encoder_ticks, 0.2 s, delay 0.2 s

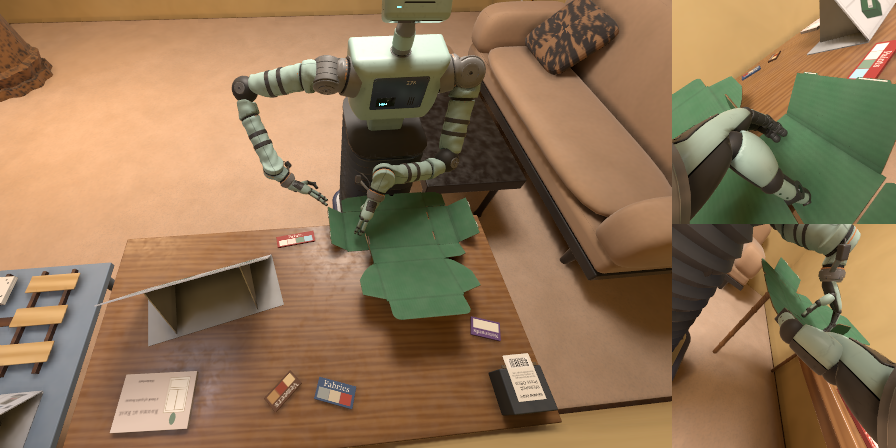R joints -23 77 -19 113 143 -30 -92, 256 -337 757, 12 21 -97, 50 83 24, 44, tips 51 68 52, 22 121 81, 4 128 86. L joints 40 2 -58 91 24 -81 89, 407 -159 796, -2 -30 -95, -97 25 -6, 68, tips 6 2 104, 18 -78 106, 3 -79 105. Torso joints 243. Base. Camera 1025 -322 1769, -54 7 -84, 10 99 2
1783,2927,1830,3330,3674,1710,996,44,51,68,52,22,121,81,4,128,86,2499,2067,1386,3085,2325,1123,3064,68,6,2,104,18,-78,106,3,-79,105,243,0,0,2048

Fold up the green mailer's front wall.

1768,2751,1817,3233,3672,1618,886,44,51,68,52,22,120,81,4,129,85,2544,2167,1374,3169,2460,1094,2920,81,12,11,104,17,-89,104,3,-90,105,243,0,0,2048
